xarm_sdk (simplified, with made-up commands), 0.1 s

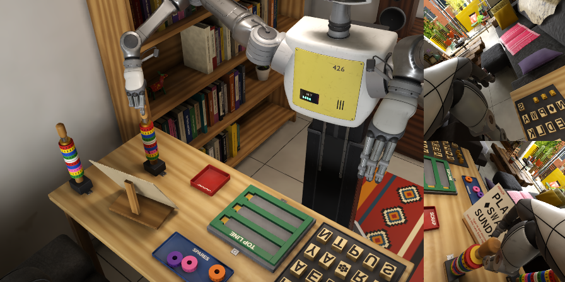R 365 -594 1110, -2 0 -100, 81 59 -1, 22, tips 14 24 134, 16 77 135, 7 47 80, -11 43 71. L 499 247 1339, 0 0 -100, -100 0 0, 104, tips 9 10 133, 25 -112 135, 6 -113 135, -11 -113 131. Base. Camera 1267 374 1990, -62 -46 -63, -55 83 -7
right.set_servo_cartesian([364.6, -594.2, 1110.4, -179.2, -0.5, 126.3])
right.set_gripper_position(178)
right.move_thumb(14.2, 24.0, 134.0)
right.move_index(16.3, 77.3, 134.9)
right.move_middle(7.0, 46.6, 79.5)
right.move_ring(-10.6, 43.4, 71.3)
left.set_servo_cartesian([499.0, 246.7, 1339.3, 179.9, 0.1, -90.0])
left.set_gripper_position(850)
left.move_thumb(8.8, 9.9, 133.1)
left.move_index(24.9, -112.5, 134.8)
left.move_middle(6.5, -112.6, 135.3)
left.move_ring(-11.4, -113.2, 131.3)
base.move(0.0, 0.0, 0.0)

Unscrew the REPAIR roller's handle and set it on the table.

right.set_servo_cartesian([365.6, -594.0, 1111.5, -179.9, 0.1, 102.8])
right.set_gripper_position(181)
right.move_thumb(14.1, 24.1, 134.0)
right.move_index(16.2, 77.0, 134.9)
right.move_middle(6.6, 46.3, 79.2)
right.move_ring(-10.6, 43.4, 71.4)
left.set_servo_cartesian([499.5, 246.6, 1339.1, 179.9, 0.2, -90.0])
base.move(-0.1, 0.0, 0.0)
